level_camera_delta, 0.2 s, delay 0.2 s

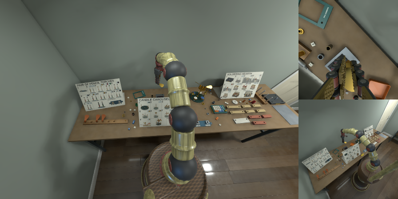R 95 729 796, 1 100 0, 63 0 78, 11. Base. Camera 937, 0 79 61, 100 0 0

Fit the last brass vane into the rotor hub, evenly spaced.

R623489486500540500497
